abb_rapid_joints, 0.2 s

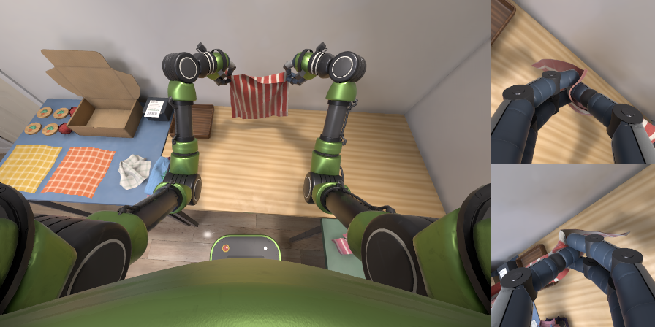R joints 6 28 112 48 -80 125, 697 -166 363, 58 20 -79, -36 -80 -47, 0, tips 0 -1 143, 12 2 146, -12 -1 144. L joints -6 28 111 38 -75 131, 698 67 361, 57 -21 -80, 37 -80 47, 0, tips 0 3 145, 12 -3 146, -12 -4 148. Torso joints 643. Base. Head 0 63. Camera 98 0 829, 45 0 -89, 0 -100 0
T_ROB_R: MoveAbsJ [5.9,27.9,111.5,48.4,-80.4,125.2], vmax, fine, tool0;
T_ROB_R: g_MoveTo 0.0;
T_ROB_R: Set_thumb [0.0,-1.4,142.6];
T_ROB_R: Set_index [11.5,2.4,145.7];
T_ROB_R: Set_middle [-11.5,-1.0,144.4];
T_ROB_L: MoveAbsJ [-6.1,28.2,110.9,38.5,-75.1,131.2], vmax, fine, tool0;
T_ROB_L: g_MoveTo 0.0;
T_ROB_L: Set_thumb [0.0,2.5,145.1];
T_ROB_L: Set_index [11.5,-2.7,145.5];
T_ROB_L: Set_middle [-11.5,-4.2,147.6];
Set_torso [643.1];
Set_base [0.0,0.0,0.0];
Set_head [0.0,63.0];

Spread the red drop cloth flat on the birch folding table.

T_ROB_R: Set_thumb [0.0,21.2,127.7];
T_ROB_R: Set_index [11.5,-19.7,132.6];
T_ROB_R: Set_middle [-11.5,-19.2,133.5];
T_ROB_L: MoveAbsJ [-6.2,28.2,110.9,38.4,-75.1,131.2], vmax, fine, tool0;
T_ROB_L: Set_thumb [0.0,-26.5,125.6];
T_ROB_L: Set_index [11.5,18.6,133.2];
T_ROB_L: Set_middle [-11.5,21.4,132.8];
Set_base [-0.1,0.2,0.0];
